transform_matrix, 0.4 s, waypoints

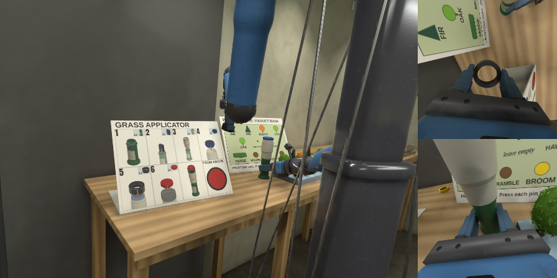R 487 -54 51, 84 44 -31, 47 -88 0, 41. L 505 137 243, 17 -6 -98, -98 6 -17, 57. Base. Camera -559 440 372, 96 -19 -18, -18 -98 7
right matrix: 0.272 0.468 0.841 0.487 0.148 -0.884 0.444 -0.054 0.951 0.004 -0.309 0.051; gripper: 0.041
left matrix: -0.072 -0.984 0.165 0.505 -0.996 0.062 -0.065 0.137 0.053 -0.169 -0.984 0.243; gripper: 0.057
base: 0.000 0.000 0.000

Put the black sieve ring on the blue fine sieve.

right matrix: 0.269 0.469 0.841 0.487 0.151 -0.883 0.444 -0.054 0.951 0.008 -0.309 0.051; gripper: 0.031
left matrix: 0.419 -0.897 0.143 0.467 -0.886 -0.438 -0.153 0.036 0.200 -0.063 -0.978 0.240; gripper: 0.047
